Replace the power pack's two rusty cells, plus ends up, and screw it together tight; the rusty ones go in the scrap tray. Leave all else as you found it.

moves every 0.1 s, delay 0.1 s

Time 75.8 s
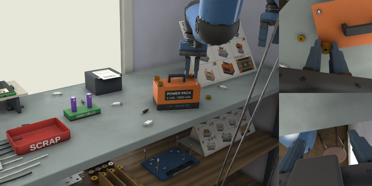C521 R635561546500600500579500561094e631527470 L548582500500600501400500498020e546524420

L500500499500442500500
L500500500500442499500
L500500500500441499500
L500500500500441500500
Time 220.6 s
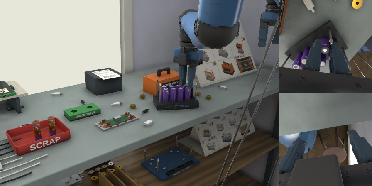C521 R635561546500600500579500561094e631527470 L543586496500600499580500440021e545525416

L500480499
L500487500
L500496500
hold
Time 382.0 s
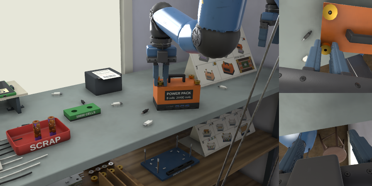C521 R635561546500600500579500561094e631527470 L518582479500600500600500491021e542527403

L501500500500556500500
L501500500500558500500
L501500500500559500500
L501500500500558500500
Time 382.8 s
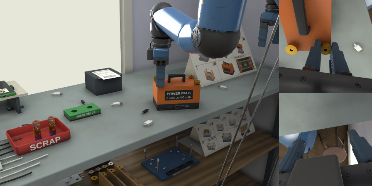C521 R635561546500600500579500561094e631527470 L518582480500600500471500404021e542527403

L501500499500558500500
L501500499500558500500
L501500499500558500500
L501499499500558500500
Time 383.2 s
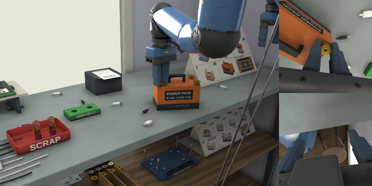C521 R635561547500600500579500561094e631527470 L518582480500600500407500463021e542528403

L501499499500558500500
L501499500500558500500
L501499500500559500500
L500499500500558500500
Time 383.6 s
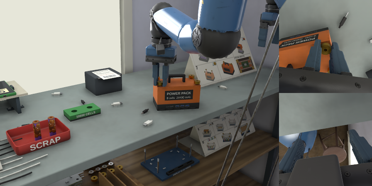C521 R635561546500600500579500561094e631527470 L518582480500600500413500550021e542528403

L500499500500558500500
L500499500500558500500
L500499500500558500500
L500499500500558500500
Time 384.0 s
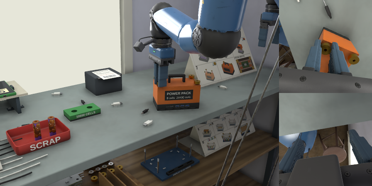C521 R635561546500600500579500561094e631527470 L518582479500600500484500599021e542528403

L500499500500558500500
L500499500500558500500
L500499500500558500500
L500499500500554500500
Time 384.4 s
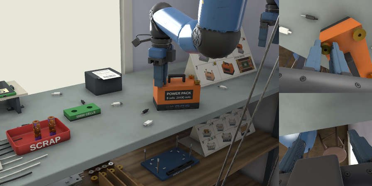C521 R635561546500600500579500561094e631527470 L518582479500600500567500574021e542528403

L500499500500534500500
hold
hold
hold
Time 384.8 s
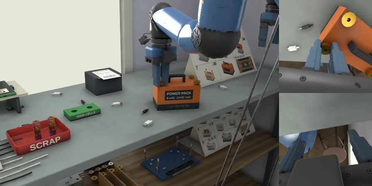C521 R635561546500600500579500561094e631527470 L518582479500600500586499551021e542528403

hold
hold
hold
hold
L500498500500500500510
L500498500500500500509
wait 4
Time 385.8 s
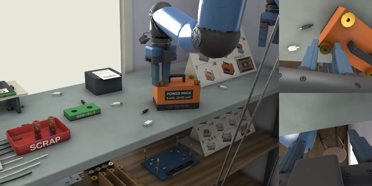C521 R635561546500600500579500561094e631527470 L518582480500600500586499551030e542527403

L500501500500487500500
L500501500500463500500
L501500500500447500500
L501499499499443500500
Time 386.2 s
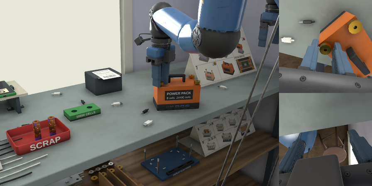C521 R635561546500600500579500561094e631527470 L518582480500600501552499585030e542528403

L500499499499442500500
L500500500500442500500
L500500500500442500500
L500500500500442500500
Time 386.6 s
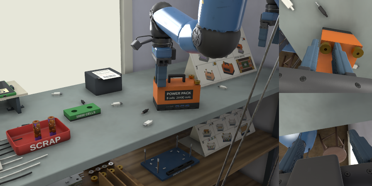C521 R635561546500600500579500561094e631527470 L518582479500600500466500594030e542528403

L500500500500442500500
L500500500500442500500
L500499500500442500500
L500499500499442500500
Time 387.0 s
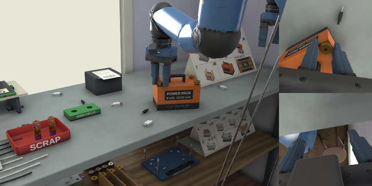C521 R635561546500600500579500561094e631527470 L518582480500600501405500533030e542528403

L500500500499441500500
L500500500500442500500
L500500500500442500500
L500500499500442500500
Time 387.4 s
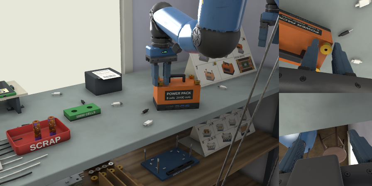C521 R635561546500600500579500561094e631527470 L518582480500600500416500446030e542527403

L500499499500442500500
L500499500500442500500
L500500500500442500500
L500500500500442500500
